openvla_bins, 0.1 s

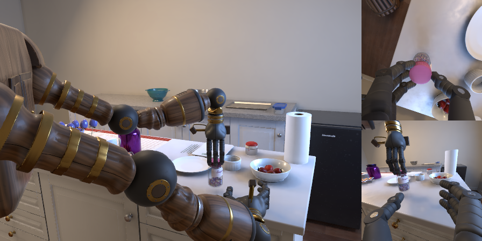R 205 223 916, 12 -25 96, 99 0 -13, 75, tips 0 -48 145, 23 45 147, 0 46 147, -23 46 147. L 132 148 1097, 3 98 21, 11 -21 97, 40, tips 0 26 145, 23 -22 146, 0 -31 147, -23 -18 144. Camera 540, -3 -97 -24

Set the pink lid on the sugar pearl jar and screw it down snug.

127 127 127 128 128 128 153 128 128 128 128 128 128 128 128 128 128 128 128 126 134 132 128 128 128 50 128 128 128 128 128 128 128 128 128 128 128 128
